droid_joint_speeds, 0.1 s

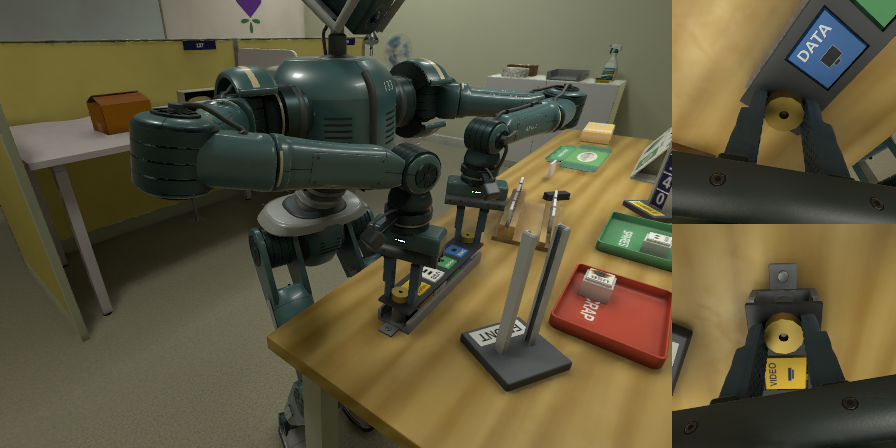R joints 97 35 -102 118 -89 80 144, 376 -103 891, 0 0 -100, -89 -46 0, 28. L joints 88 47 -94 135 85 -87 -143, 306 145 890, -1 0 -100, -78 -63 0, 28. Torso joints 349. Base. Camera 740 -466 1266, -75 49 -45, 55 84 0

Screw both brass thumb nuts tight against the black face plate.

[0.00, 0.00, 0.00, 0.00, 0.00, 0.00, 0.00, 1.00, 0.00, 0.00, 0.00, 0.00, 0.00, 0.00, 0.00, 1.00, 0.000, 0.000, 0.000, 0.00]
